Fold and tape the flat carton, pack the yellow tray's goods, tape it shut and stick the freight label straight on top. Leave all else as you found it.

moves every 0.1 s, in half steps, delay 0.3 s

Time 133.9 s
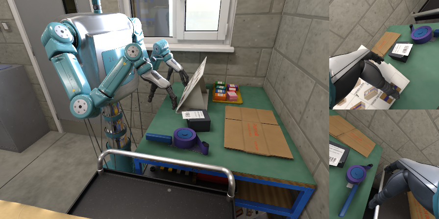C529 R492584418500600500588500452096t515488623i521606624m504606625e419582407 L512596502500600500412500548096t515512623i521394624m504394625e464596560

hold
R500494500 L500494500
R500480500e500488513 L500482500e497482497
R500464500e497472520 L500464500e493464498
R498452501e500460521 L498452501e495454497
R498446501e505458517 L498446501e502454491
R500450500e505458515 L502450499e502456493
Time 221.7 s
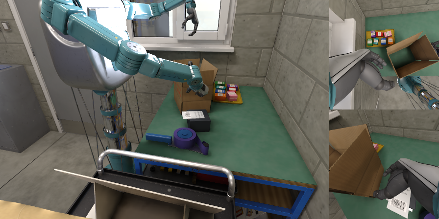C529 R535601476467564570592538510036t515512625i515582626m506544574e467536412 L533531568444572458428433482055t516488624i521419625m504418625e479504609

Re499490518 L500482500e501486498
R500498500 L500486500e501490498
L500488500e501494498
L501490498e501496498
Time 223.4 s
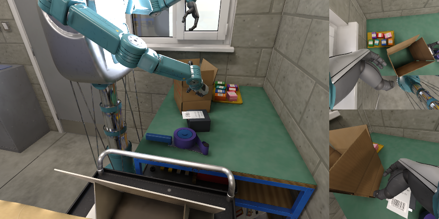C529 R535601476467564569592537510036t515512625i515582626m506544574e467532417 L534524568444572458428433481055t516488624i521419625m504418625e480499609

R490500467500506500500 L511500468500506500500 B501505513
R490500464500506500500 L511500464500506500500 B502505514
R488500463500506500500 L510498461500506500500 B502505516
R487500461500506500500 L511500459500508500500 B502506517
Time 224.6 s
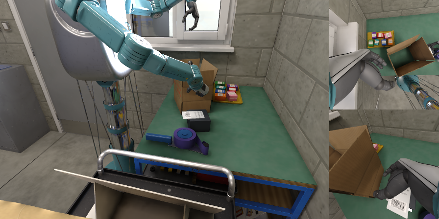C529 R535601475467564570592537510036t515512625i515582626m506544574e472530406 L534523568444572458428433481055t516488624i521419625m504418625e482501610

R484500443500510500500 L516500442500510500500 B502508524
R483500442502510501500 L516500440500510500500 B503508524
R482500440502508501500 L516500442500510500500 B503509524
R482500442500510500500e473484457 L517500442500510500500 B503509524
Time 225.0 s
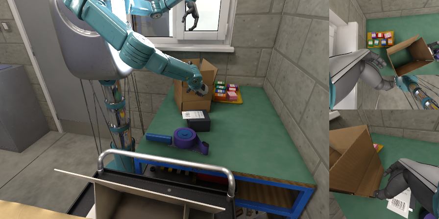C529 R535601476468564570593537509036t515512625i515582626m506544574e474529404 L534523568444572458428433482055t516488624i521419625m504418625e482502611

R482500443500510500500 L517500442500510500500 B502509525
R482498442500510500500 L516500441500510500500 B502508525
R481500440499510502500 L516500440501510498500 B502508524
R482500440499510502500 L515498439501510498500 B503508524
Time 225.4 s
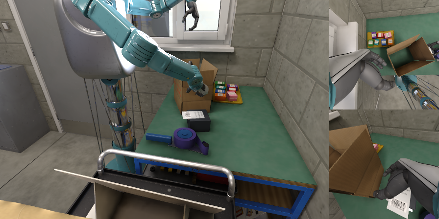C529 R535601476467564570592537509036t515512625i515582626m506544574e477527402 L534523568444571458428433482055t516488624i521419625m504418625e482501611

R484500442500510500500 L516500439500510500500 B503509524
R482500445500508500500 L518500443498508499500 B502509524
R482500443500508500500 L516500446498508499500 B502508523
R482500445502510501500 L513500445500510500500 B502508523
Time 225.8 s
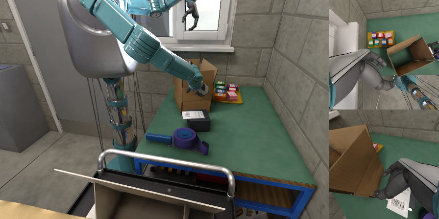C529 R535601476467564569592537509036t515512625i515582626m506544574e479524402 L533523568444572459428433481055t516488624i521419625m504418625e481500611

R484500446501510501500 L514500443500510500500 B502508522
R485500448500508500500 L516500447500508500500 B502507522
R486500451500508500500 L516500452500508500500 B503507521
R486500452500508500500 L514500452500508500500 B502507520
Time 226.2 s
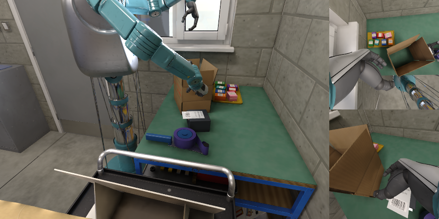C529 R535601476467564570592538510036t515512625i515582626m506544574e481522403 L533523568444572458428433482055t516488624i521419625m504418625e480499610

R486500455500508500500 L513500453500508500500 B502507519
R486500456500508500500 L511500456500508500500 B502506518
R489500459500506500500 L510498458500506500500 B502506517
R489500461500506500500 L512500460499506499500 B502506516
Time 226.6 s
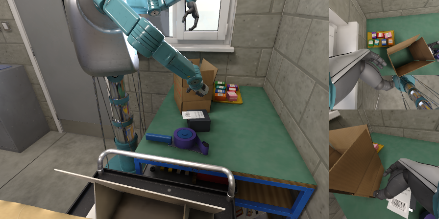C529 R535601476467564569592537510036t515512625i515582626m506544574e482520404 L534524568444572458428433481055t516488624i521419625m504418625e479497609

R490500464500506500500 L511500464500506497500 B501505515
R490500467500506500500 L510500468502506499500 B501505514
R490500469500506500500 L507500468500506500500 B501505513
R491500474 L507500471 B501504511
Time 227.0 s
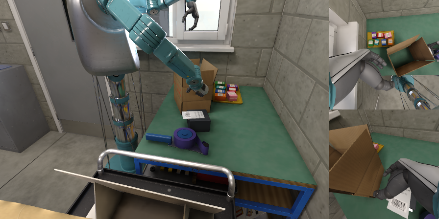C529 R535601476467564569592537510036t515512625i515582626m506544574e484517406 L534523568444572458428433482055t516488624i521419625m504418625e478496607

R495500478500504500500 L507500477500504500500 B501503510
R494500479 L507500479 B501503509
R495500481500504500500 L507500482500502500500 B501503507
R496500485 L505500486500502500500 B501502506
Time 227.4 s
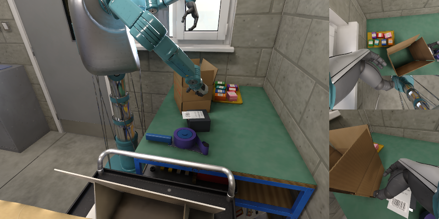C529 R535601476467564569592537510036t515512625i515582626m506544574e484515407 L533523568445572458428433481055t516488624i521419625m504418625e476495606

R497500490 L503500490 B501501504
R500500493 L502500493500502500500 B500501503
R499500496
R499500498
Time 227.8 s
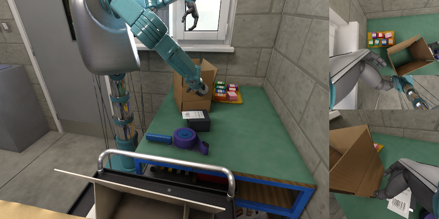C529 R535601476467564569592537510036t515512625i515582626m506544574e485514408 L533523569445572458428433481055t516488624i521419625m504418625e476493605

hold
hold
hold
E492502
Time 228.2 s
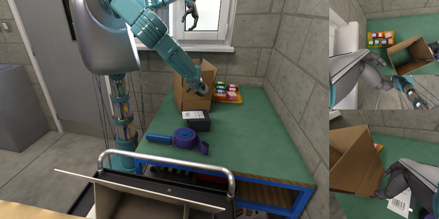C529 R535601476467564569592537510036t515512625i515582626m506544574e485514408 L533523569444572458428433481055t516488624i521419625m504418625e475493604

E469507
E437513
E404519
E377524
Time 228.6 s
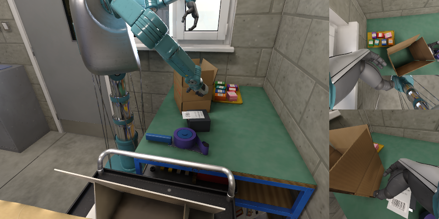C529 R535601476467564569592537510036t515512625i515582626m506544574e485514408 L533523569444572458428433481055t516488624i521419625m504418625e475493604

E361527
E357528
E367526
E389522
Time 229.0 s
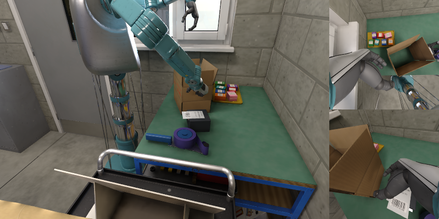C529 R535601476467564569592537510036t515512625i515582626m506544574e485514408 L533523569444572458428433481055t516488624i521419625m504418625e475493604

E421516
hold
hold
hold
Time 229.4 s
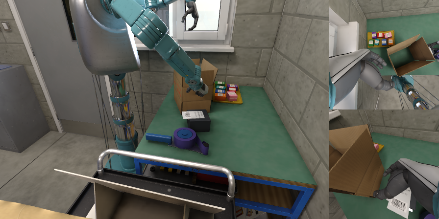C529 R535601476467564569592537510036t515512625i515582626m506544574e485514408 L533523569444572458428433481055t516488624i521419625m504418625e475493604

hold
hold
hold
hold
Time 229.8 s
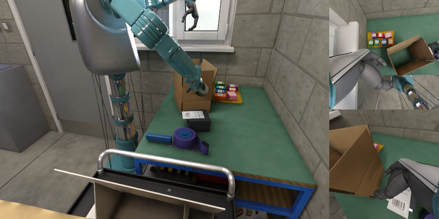C529 R535601476467564569592537510036t515512625i515582626m506544574e485514408 L533523569444572458428433481055t516488624i521419625m504418625e475493604

Rm500500501
Rt500495500i501506501m500500508
Rt500487500i503514501m499508528
Rt500480499i505519499m498535545
Rt500481498i505517498m498557541
Ri502510498m499554522
Ri501505499m500528504
Rm500512499
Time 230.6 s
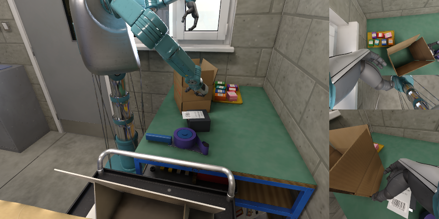C529 R535601476467564569592537510059t515500625i518596626m505552604e485514408 L533523569444572458428433481055t516488624i521419625m504418625e475493604

Ri501500500
Rt500503501i501496501m500496500 L500502500500502498500t500504500i500496500m500496500
R502496500t500509501i500491501m500488500 L500504498499506496500t500510500i500490500m500490500
R504492501502500498500t500511501i500489500m500488500 L497508496497510492500t500515500i500485500m500485500e493506517
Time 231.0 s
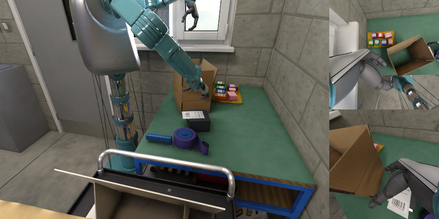C529 R535601476467564569592537510096t515488623i521606624m504603625e485514408 L533523569444572458428433481055t516488624i521419625m504418625e475493604

R507486503503502495500t500512500i500492499m500488500 L495514493493518485500t500517500i500486500m500483500e489514530
R509484505503502493500t500511500i500491499m500488500 L494520491492524479500t500516499i500486499m500485500e486516537
R509482505503502493500t500511500i500488500m500488500 L494522489492526477500i500491499e486518535
R511482504503502493500t500513500i500487500m500488500 L494522489490528477500e485522531
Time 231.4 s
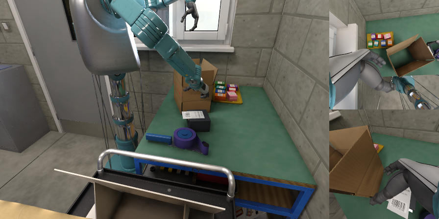C529 R535600476467564569592537510083t515496625i521595626m504595625e485514408 L533524568445573460425435485073t515497624i521409626m504409625e475494606

R511480504503502493500t500511500i500488500m500488500 L494524487490528477500
R511480504503502493500t500510500i500488500m500489500 L492524489490528477500
R509482505505502493500t500510500i500495500m500495500 L492524491490528477500
R511482504505502491500t500504500i500495500m500497500 L492522489490528477500
